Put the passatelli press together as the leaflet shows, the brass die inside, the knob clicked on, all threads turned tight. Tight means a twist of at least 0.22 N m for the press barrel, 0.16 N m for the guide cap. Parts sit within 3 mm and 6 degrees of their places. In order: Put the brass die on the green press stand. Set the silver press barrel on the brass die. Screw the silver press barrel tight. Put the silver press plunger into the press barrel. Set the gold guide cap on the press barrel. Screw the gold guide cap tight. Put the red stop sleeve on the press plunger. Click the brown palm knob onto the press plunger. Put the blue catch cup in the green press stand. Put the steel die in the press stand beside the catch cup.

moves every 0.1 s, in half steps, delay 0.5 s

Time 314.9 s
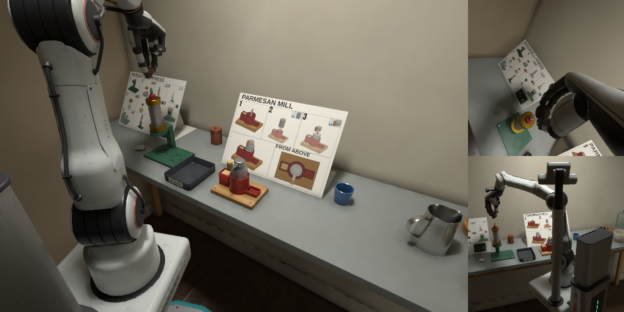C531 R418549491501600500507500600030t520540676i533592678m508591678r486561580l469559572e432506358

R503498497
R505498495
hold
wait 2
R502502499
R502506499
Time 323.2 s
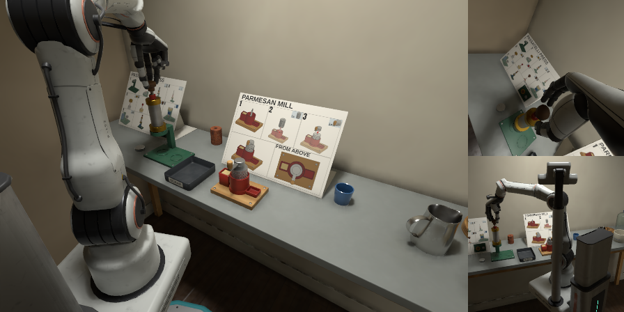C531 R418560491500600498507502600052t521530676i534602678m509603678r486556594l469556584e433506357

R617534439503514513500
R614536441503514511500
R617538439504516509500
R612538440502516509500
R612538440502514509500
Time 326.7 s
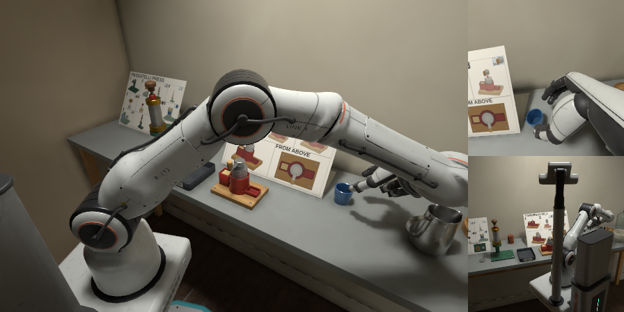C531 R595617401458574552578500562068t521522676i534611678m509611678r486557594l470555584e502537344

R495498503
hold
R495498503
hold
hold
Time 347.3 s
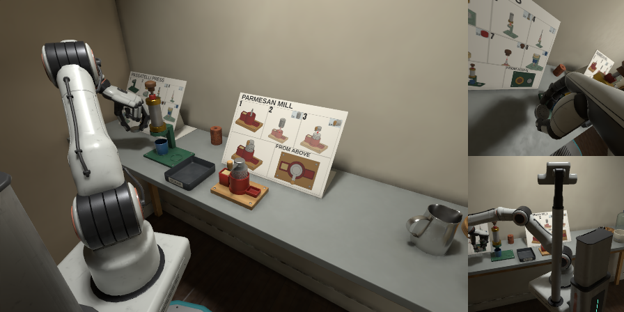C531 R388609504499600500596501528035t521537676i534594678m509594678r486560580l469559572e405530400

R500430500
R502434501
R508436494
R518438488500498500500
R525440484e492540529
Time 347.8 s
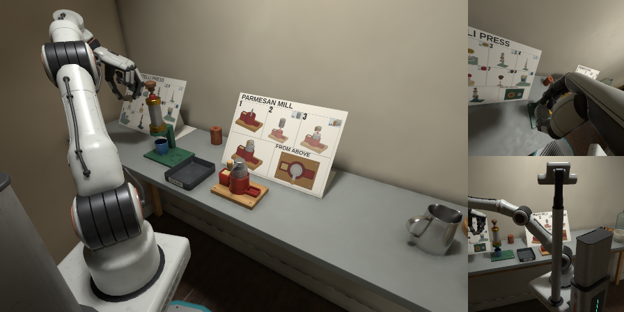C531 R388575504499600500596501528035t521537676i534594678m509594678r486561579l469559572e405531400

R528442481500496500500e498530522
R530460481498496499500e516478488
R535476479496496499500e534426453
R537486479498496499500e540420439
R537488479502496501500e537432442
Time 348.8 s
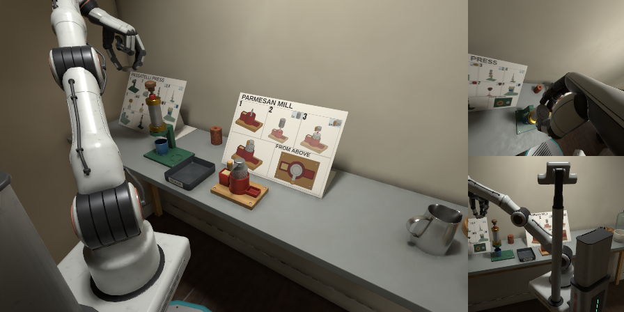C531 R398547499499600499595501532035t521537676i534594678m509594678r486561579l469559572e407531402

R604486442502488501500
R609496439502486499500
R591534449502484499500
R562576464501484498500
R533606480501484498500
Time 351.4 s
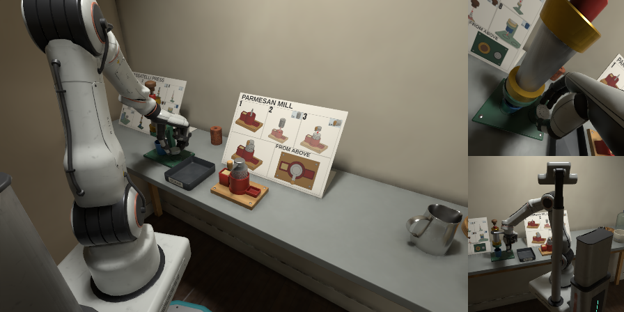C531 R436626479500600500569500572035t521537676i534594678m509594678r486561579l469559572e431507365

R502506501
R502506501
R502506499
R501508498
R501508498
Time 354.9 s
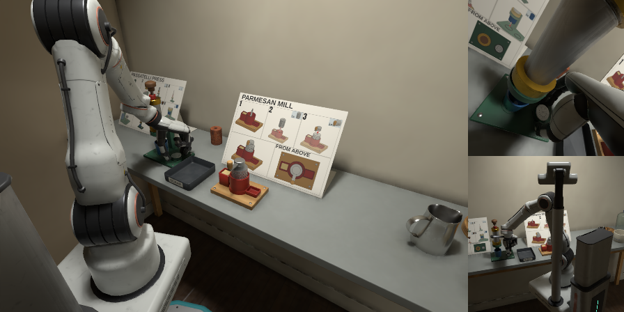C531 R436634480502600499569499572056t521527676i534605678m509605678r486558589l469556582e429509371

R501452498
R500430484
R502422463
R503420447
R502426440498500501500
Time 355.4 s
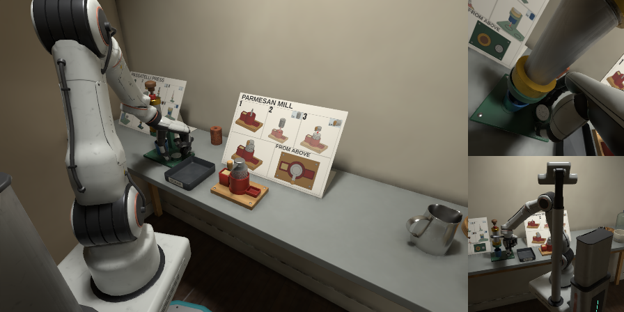C531 R436634480502600499569499572056t521527676i534605678m509605678r486557594l470556584e429509371

R503426438
R502428440
R501442451
R502458463
R502476480
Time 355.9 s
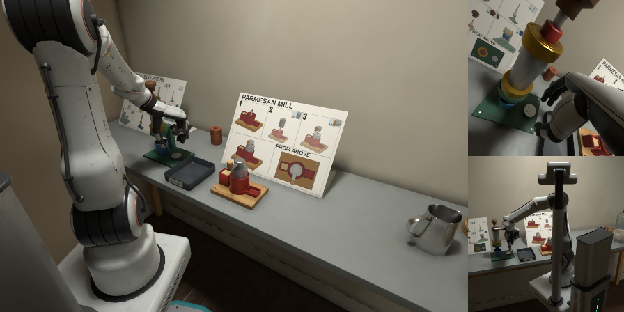C531 R436614472502600500569498572056t521527676i534605678m509605678r486557594l470555585e432506356

hold
R501500498
hold
hold
hold
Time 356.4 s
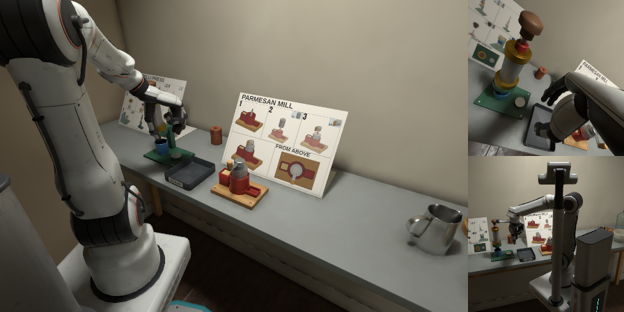C531 R437599459501600500569499572056t521527676i534605678m509605678r486557594l470555585e436505335

hold
hold
hold
hold
hold
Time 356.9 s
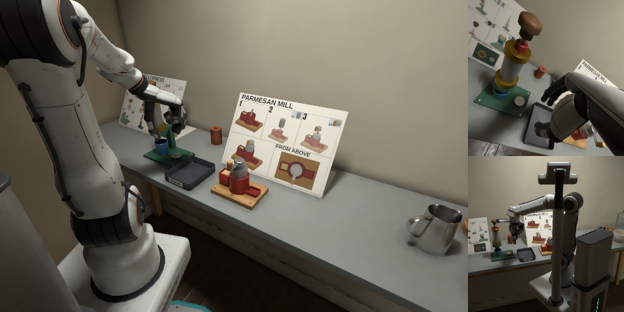C531 R437599458501600499569500572056t521527676i534605678m509605678r486557594l470555585e436506335

hold
hold
hold
hold
hold
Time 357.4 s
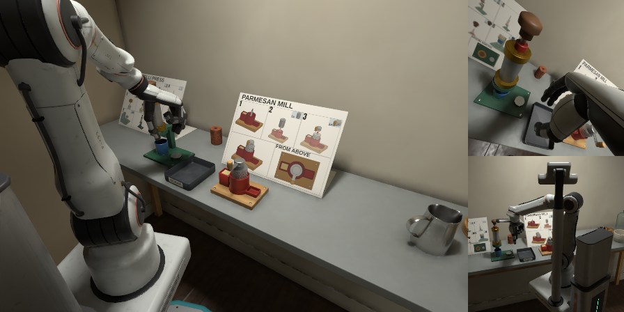C531 R437599458501600499569500572056t521527676i534605678m509605678r486557594l470555585e436506335

done
